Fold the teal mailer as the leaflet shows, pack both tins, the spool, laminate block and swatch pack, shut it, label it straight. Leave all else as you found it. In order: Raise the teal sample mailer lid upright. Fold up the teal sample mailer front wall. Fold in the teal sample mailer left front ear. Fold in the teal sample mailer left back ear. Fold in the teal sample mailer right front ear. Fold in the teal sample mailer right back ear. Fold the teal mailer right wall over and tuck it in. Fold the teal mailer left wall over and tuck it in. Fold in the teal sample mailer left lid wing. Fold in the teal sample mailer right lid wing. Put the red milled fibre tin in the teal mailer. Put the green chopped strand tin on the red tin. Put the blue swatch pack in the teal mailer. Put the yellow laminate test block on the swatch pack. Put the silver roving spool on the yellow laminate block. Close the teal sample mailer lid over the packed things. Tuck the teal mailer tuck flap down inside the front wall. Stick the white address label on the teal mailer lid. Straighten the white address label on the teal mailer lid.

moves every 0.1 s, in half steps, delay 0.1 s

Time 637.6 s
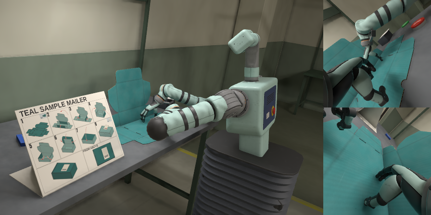C519 R504662667499600500411499455059t511504604i517576605m503576605e594634687 L524656629491596527531529410030t513490591i513432592m505463562e511614526

L530532483471502491500
L515536492474500491500
L503536500478500492500
L497526503487500494500
L496514505
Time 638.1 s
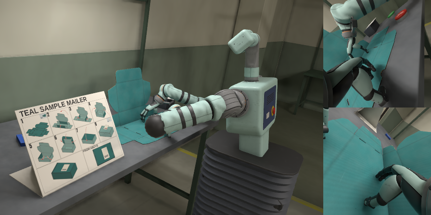C519 R504662667499600500411499455059t511504604i517576605m503575605e594634687 L529666626498600507532507405030t513490591i513432592m505463562e509615532

L492506506
L489502509
L489502509
L491502508
L492502506502500501500i499499499
